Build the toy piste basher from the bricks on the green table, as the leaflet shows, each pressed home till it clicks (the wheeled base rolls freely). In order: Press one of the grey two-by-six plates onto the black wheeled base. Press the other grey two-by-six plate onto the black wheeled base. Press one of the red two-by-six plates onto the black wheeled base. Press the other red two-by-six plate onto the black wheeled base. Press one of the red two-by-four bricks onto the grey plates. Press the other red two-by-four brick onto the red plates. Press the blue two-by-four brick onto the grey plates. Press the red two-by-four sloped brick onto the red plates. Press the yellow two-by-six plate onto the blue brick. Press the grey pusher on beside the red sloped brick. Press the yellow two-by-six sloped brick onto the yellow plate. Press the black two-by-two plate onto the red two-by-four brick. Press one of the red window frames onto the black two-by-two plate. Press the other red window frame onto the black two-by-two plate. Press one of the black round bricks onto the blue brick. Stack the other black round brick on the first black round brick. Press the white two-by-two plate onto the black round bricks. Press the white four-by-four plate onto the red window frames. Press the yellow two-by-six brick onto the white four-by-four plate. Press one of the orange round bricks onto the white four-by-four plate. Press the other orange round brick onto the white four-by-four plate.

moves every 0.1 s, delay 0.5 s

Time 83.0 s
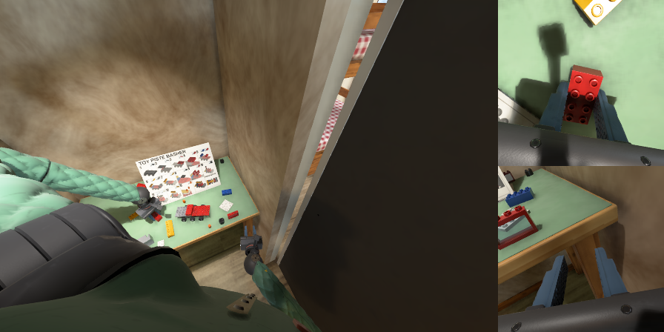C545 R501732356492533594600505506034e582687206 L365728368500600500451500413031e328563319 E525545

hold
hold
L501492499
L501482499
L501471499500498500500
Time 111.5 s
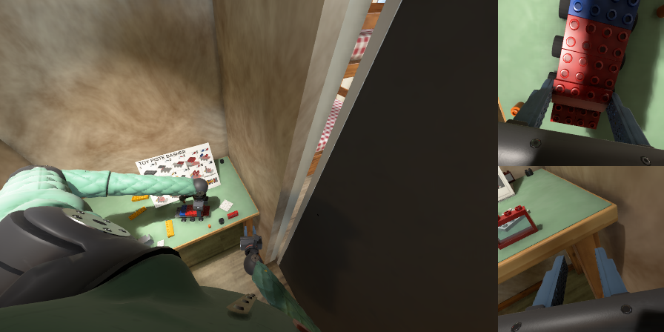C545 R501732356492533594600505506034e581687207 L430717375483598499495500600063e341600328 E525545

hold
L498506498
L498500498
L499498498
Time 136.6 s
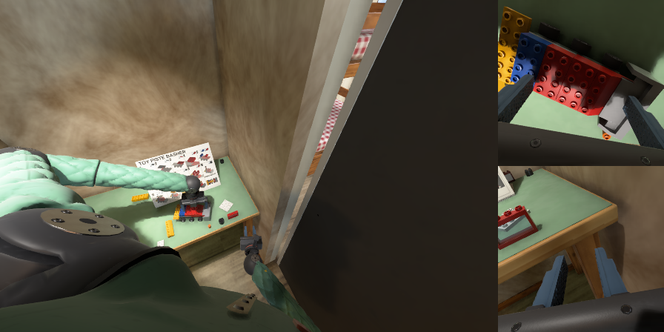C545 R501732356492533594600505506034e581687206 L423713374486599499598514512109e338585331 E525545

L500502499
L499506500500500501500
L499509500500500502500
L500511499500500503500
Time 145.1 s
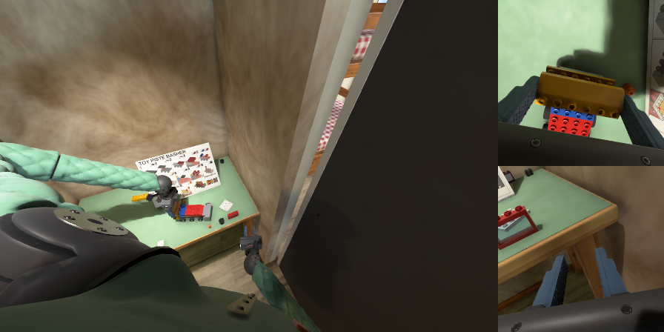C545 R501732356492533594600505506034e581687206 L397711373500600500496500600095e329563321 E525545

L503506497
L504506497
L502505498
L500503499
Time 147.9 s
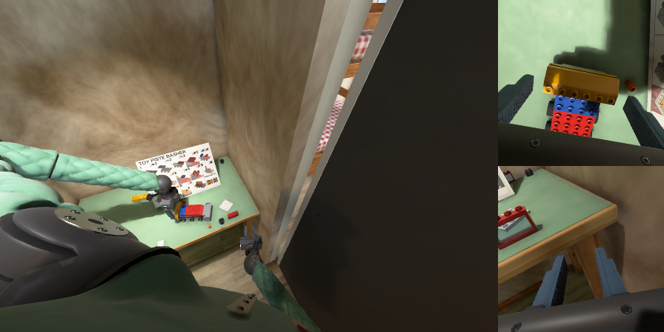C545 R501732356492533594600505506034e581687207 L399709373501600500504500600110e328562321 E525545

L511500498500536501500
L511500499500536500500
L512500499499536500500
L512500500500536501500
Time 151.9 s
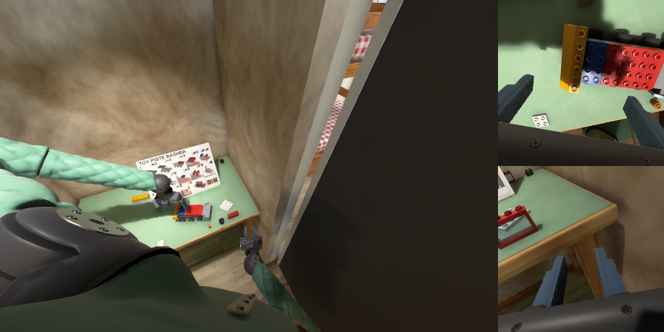C545 R501732356492533594600505506034e581687206 L396702363502600501599498489095e326551317 E525545

L449503463500516500500
L449503463500515501500
L449504462500515501500e501490498
L449504463500515500500
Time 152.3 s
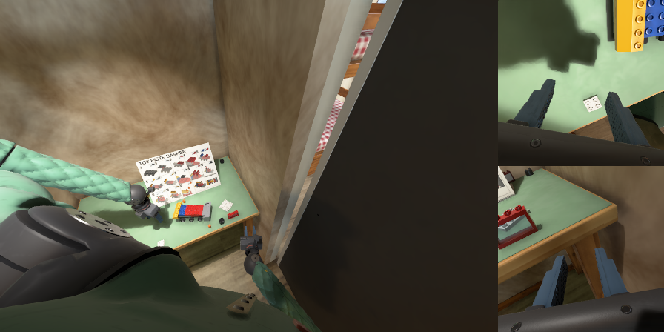C545 R501732356492533594600505506034e582687207 L377703351502600501594498466051e326540314 E525545

L449506462500516500500
L451507464501516501500
L450509463501517501500
L450510463500518501500
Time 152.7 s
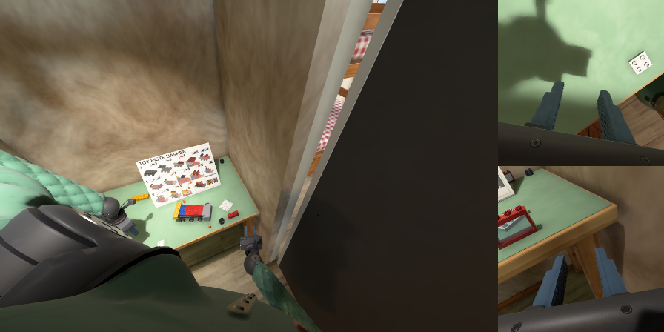C545 R501732356492533594600505506034e582687207 L353705334502600500583498444042e327528312 E525545

L455511465500517501500
L463512471500515500500
L469513475500513500500
L474516480500510501500
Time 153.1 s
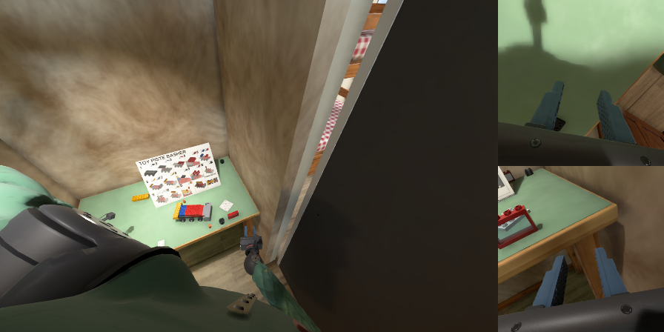C545 R501732356492533594600505506034e582687207 L332709319502600500567499426042e326528309 E525545

L482517485500506501500
L490511492500503501500
L497503496
hold
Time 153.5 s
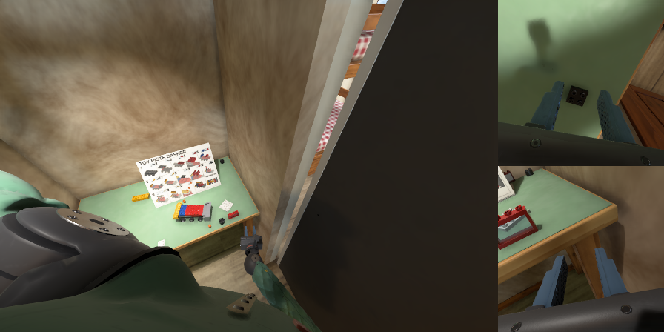C545 R501732356492533594600505506034e582687207 L315715307502600500549499413042e323534304 E525545

hold
L501508498
L502517498501500500500
L502520499
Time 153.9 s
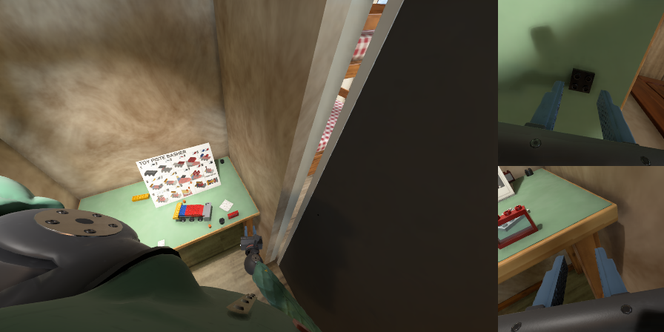C545 R502732356492533594600505506034e582688207 L310720304501600500543499410042e321539301 E525545

L500514499
L501508499
L501502498
L501499498500500501460
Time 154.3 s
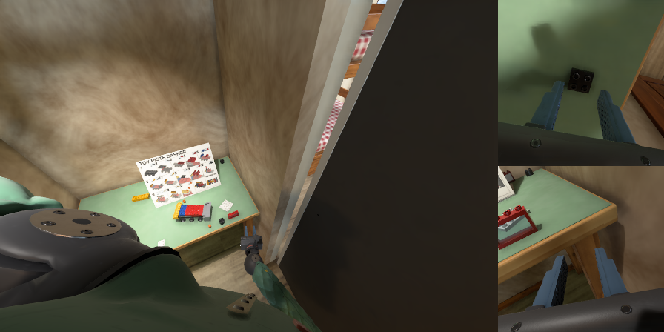C545 R501732356492533594600505506034e582687207 L310722304501600500544499410042e320540301 E525545

L500499498500500500460
L500499499500500500460
L500499499500500500470
hold
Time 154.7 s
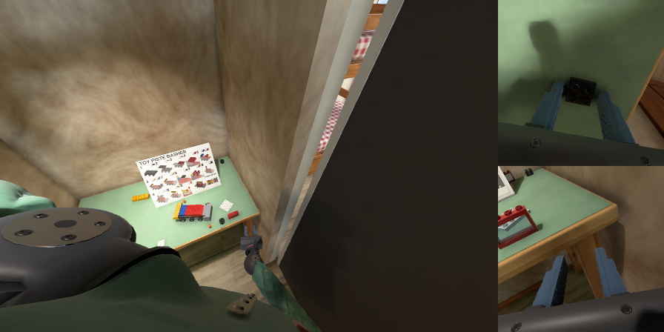C545 R502732356492533594600505506034e582687207 L311728304501600500543500410042e320547299 E525545

hold
hold
hold
hold
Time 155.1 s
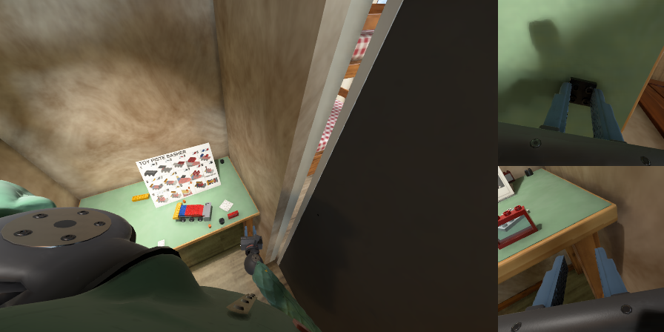C545 R501732356492533594600505506034e582687207 L310728304501600500543500410025e320547300 E525545

hold
L502495500
L505488502
L508481503
L510478504
L513479507500501500500
L523479513500503500500
L532480518500504500500e506485511
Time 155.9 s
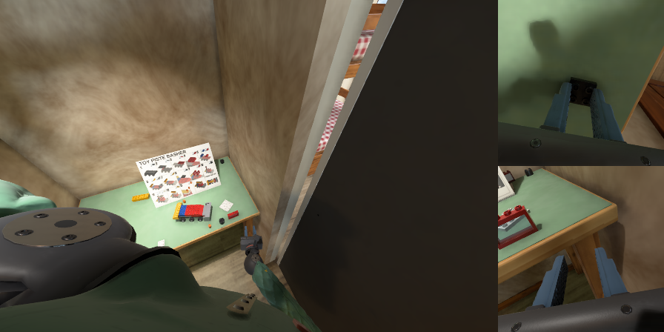C545 R502732356492533594600505506034e582687207 L311727304501600500543500410024e320545300 E525545

L541481524501505500500e506487511
L550482530501505500500e507490514
L556486532500506500500e508495519
L557489533500506499500
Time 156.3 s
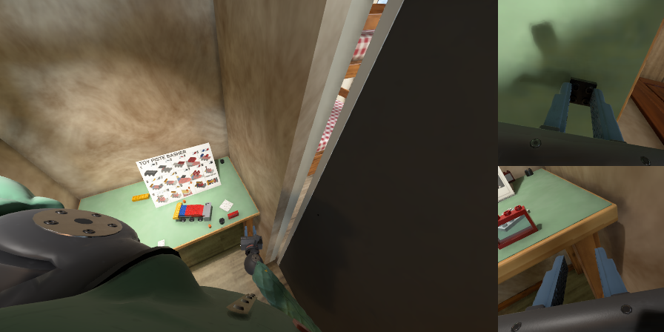C545 R502732356492533594600505506034e582688207 L314720307500600500543500410024e321538302 E525545

L557491533500506499500
L557492534500505500500
L557493534500505500500
L555493533500505500500
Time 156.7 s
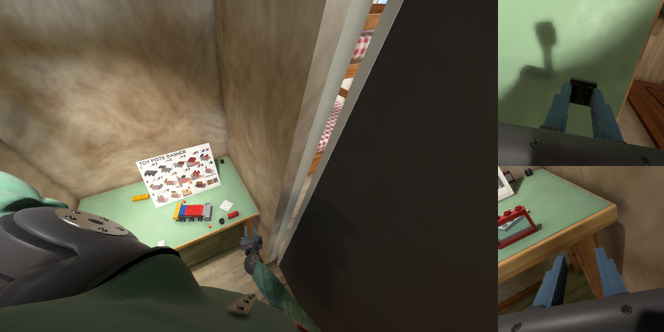C545 R501733356492533594600505506034e582688207 L330712317500600500537500407024e324531305 E525545

L557494534501505500500
L557494534501505499500
L556495534500506499500
L556495534500506500500
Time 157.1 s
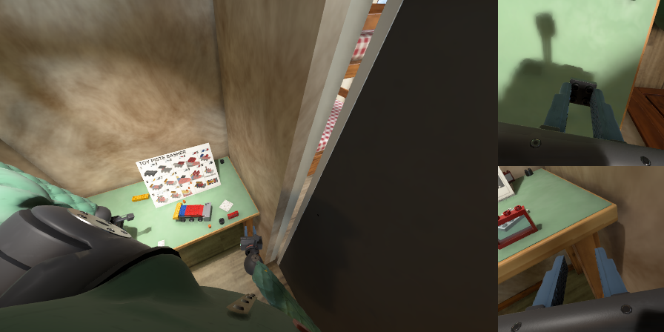C545 R501733356492533594600505506034e581687207 L356708333500600500529500404024e326533311 E525545

L558495535500506500500
L556495534501506500500
L554498533501506500500
L553500532501506500500
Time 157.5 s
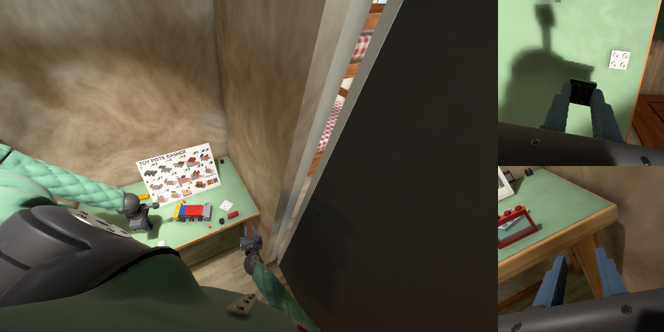C545 R501733356492533594600505506034e581688207 L379706348501600500521500402024e326543315 E525545

L546506528500506500500
L534512521
L520513511501502500500e511527511
L509506503
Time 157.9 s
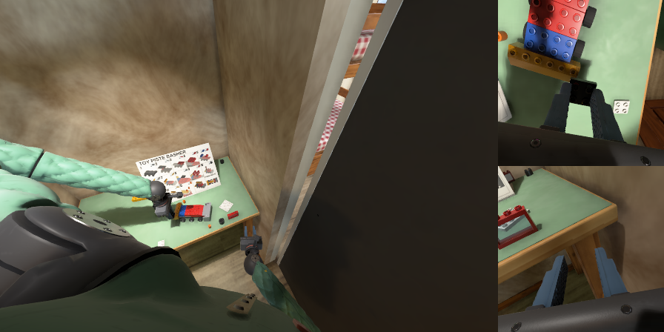C545 R501733356492533594600505506034e581687206 L403705363501600500512500401024e328561320 E525545

hold
L500498498
hold
hold
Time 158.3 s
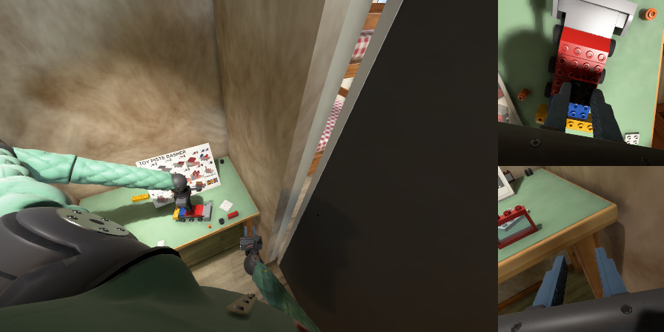C546 R501733356492533594600505506034e581687206 L420709373501600500506500400024e333577325 E525545

hold
L500499500
hold
L500498499
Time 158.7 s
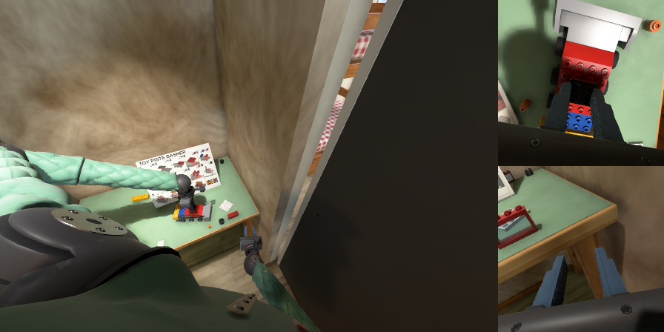C545 R501733356492533594600505506034e581687206 L421710374501600500505500400024e333577326 E525545

hold
hold
L501500497499500500500
L502503497499500499500
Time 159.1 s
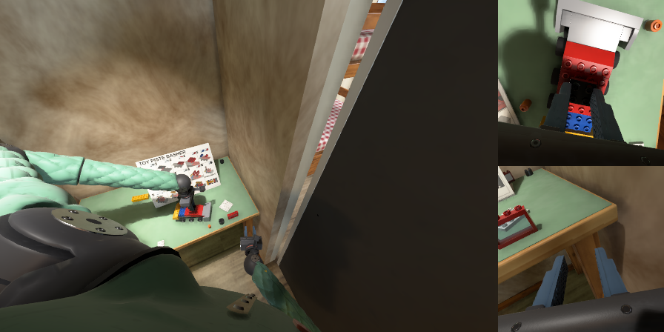C545 R501733356492533594600505506034e581688206 L421710374501600500505500400024e333577326 E525545

L502504497
L501503497
L501502498
L501501499
L502500499
L501500500
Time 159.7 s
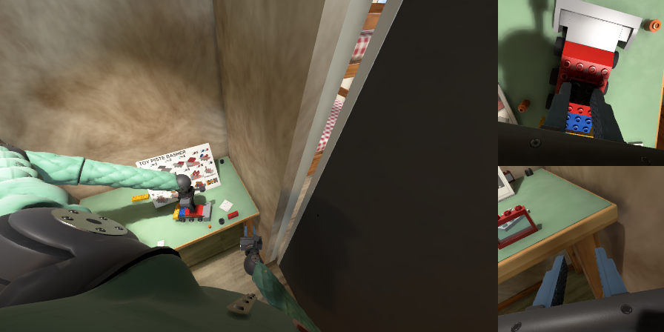C545 R501733356492533594600505506034e581687206 L421711374501600500505499400024e333578326 E525545

hold
L499501500
L500505499
L501510499
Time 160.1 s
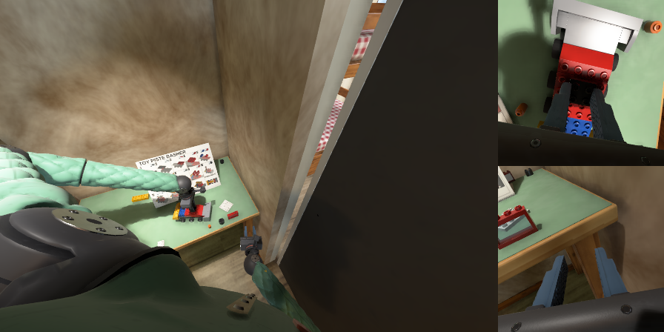C545 R501733356492533594600505506034e581687206 L421713374502600499505499400024e334579326 E525545

L501512498
L500511498
L499512498
L499511498
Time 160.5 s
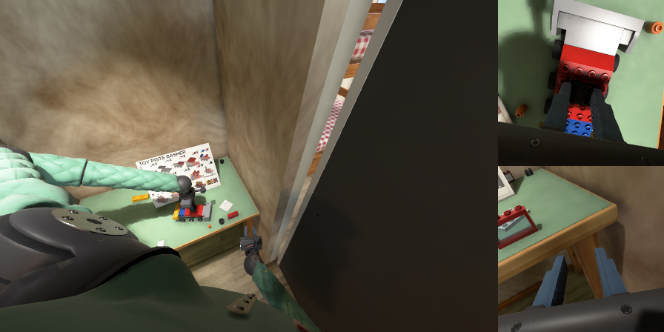C545 R501733356492533594600505506034e581688206 L421713374502600499505499400024e334580327 E525545

L499505498
L499500498
L500499498
hold
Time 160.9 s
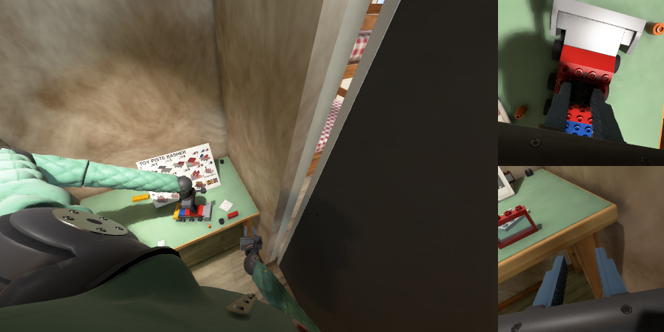C545 R500733357492533594600505506034e580688208 L421714375501600500505500400025e334581328 E525545

hold
hold
hold
hold
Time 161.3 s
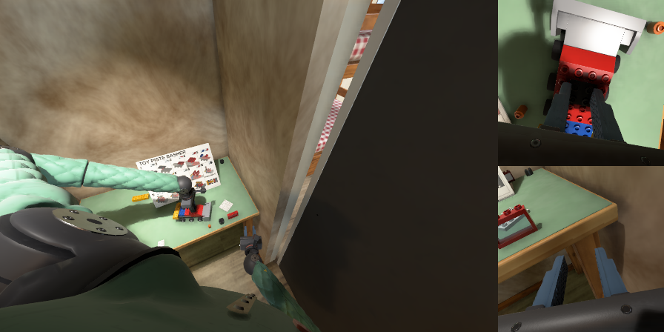C545 R501733356492533594600505506034e581688207 L421714374501600500505499400024e334580327 E525545

hold
L500499499500500500510
hold
hold
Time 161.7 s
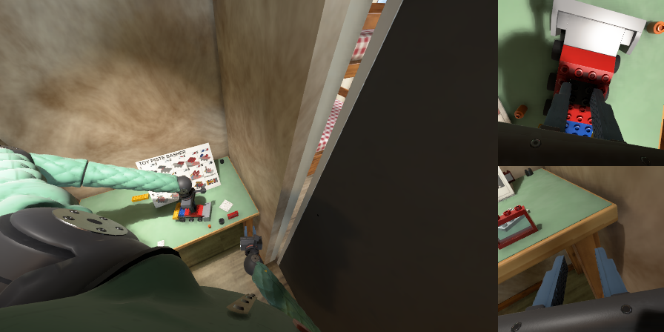C545 R501733356492533594600505506034e581687206 L421714374501600500505500400024e334580326 E525545

hold
hold
L501494498
L501488498
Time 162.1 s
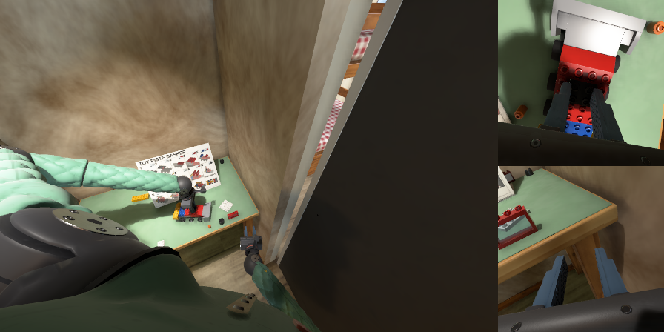C545 R501733356492533594600505506034e581688206 L421714374501600500505500400035e334580326 E525545

L505478498500502500500
L512469498500505500500
L528472498500515500500
L544484497500528500540
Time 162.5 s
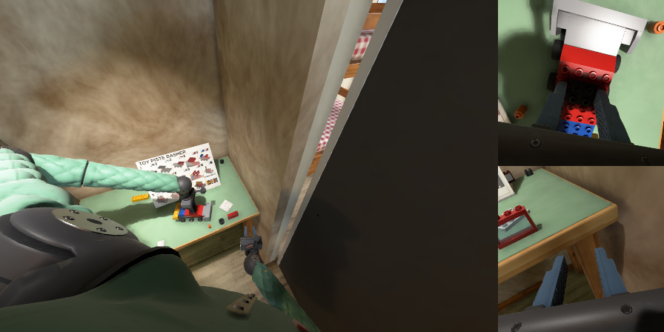C545 R501733356492533594600505506034e581687206 L421714374502600500505499400034e334580326 E525545

L556497495500535500540
L562502495501537500540
L565506495501537500537e533546525
L563507495501536500500e537543526
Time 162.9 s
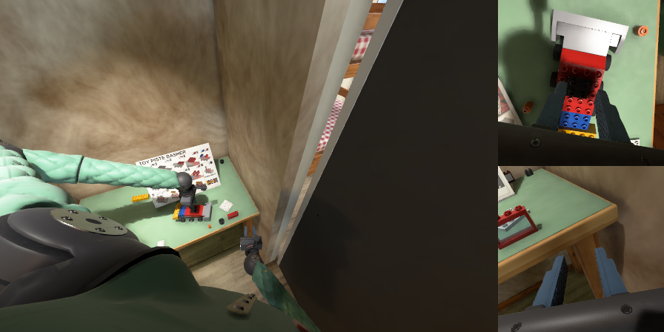C545 R501733356492533594600505506034e581688206 L425704373501600500499500400034e333576326 E525545

L559510495501536500500e539541525
L553514495501536501500
L540519496501528501500
L527522497500518500500
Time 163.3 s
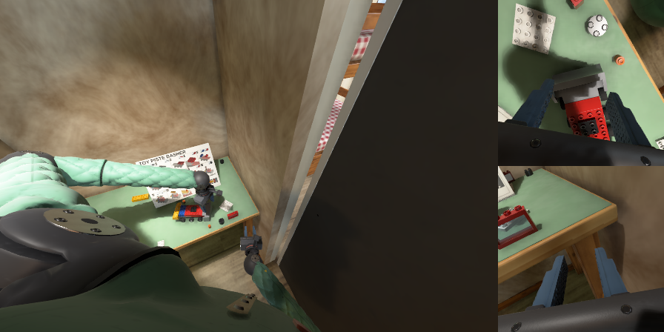C545 R501733356492533594600505506034e581687206 L448703372501600499451500413075e340590332 E525545

L514517497500509499500
hold
L500500499501501500500
L500498499
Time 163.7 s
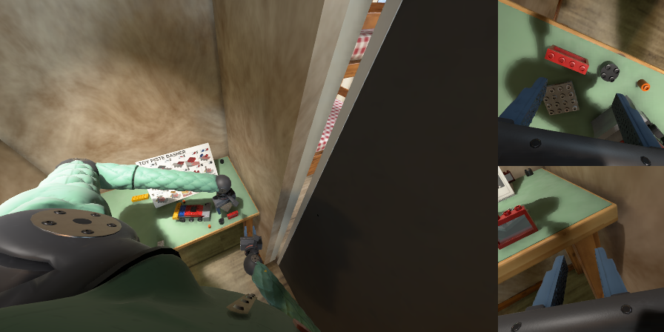C546 R500732356492533594600505506034e580687206 L471709371500600500415500448079e355606342 E525545

hold
L502508499
L503522499
L502524498
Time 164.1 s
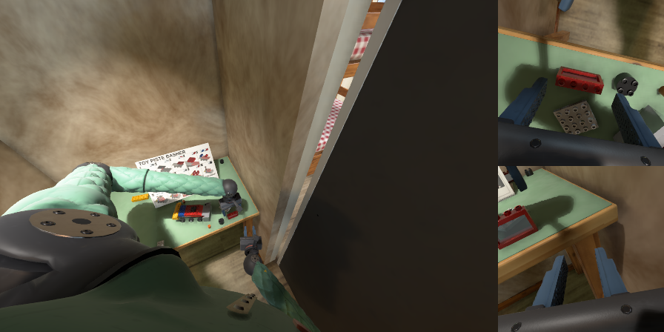C546 R500732355492533594600505506034e580688206 L476715370501600500409500458079e362613344 E525545

L501517499500500500500
L500508499
L500503498500500500460
L500499499500500500460
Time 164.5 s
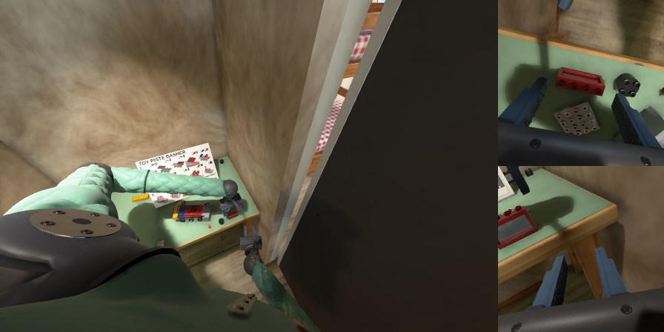C545 R500732356492533594600505506034e580688206 L477719370500600500409500459079e363615345 E525545

L500499499500500500460
L501499500500500500460
L501499499500500500490
L500499499501500500490
